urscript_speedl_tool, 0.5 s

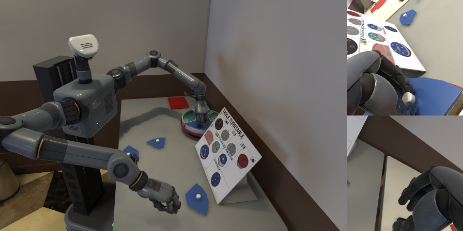R -14 638 478, 16 99 -2, 97 -16 -17, 26, tips 16 25 123, 25 68 124, 6 68 124, -13 40 67. L 169 731 1163, 0 100 -2, -14 2 99, 11, tips 17 -30 124, 25 -59 125, 6 -55 124, -14 -42 56. Base. Camera 841, 1 51 86, 100 -2 0

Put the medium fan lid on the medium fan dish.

speedl(in_tool([0.000, 0.000, 0.000, 0.00, 0.00, 0.00]), a=5) # right
rq_move(186) # right
set_thumb([0.000, 0.000, 0.000]) # right
set_index([0.000, 0.000, 0.000]) # right
set_middle([0.000, 0.000, 0.000]) # right
set_ring([0.000, 0.000, 0.000]) # right
speedl(in_tool([0.000, 0.000, 0.009, 0.00, 0.00, 0.00]), a=5) # left
rq_move(218) # left
set_thumb([-0.002, 0.029, 0.006]) # left
set_index([0.002, -0.017, 0.004]) # left
set_middle([0.000, -0.016, 0.006]) # left
set_ring([0.000, 0.000, 0.000]) # left
set_base([0.000, 0.000, 0.000])
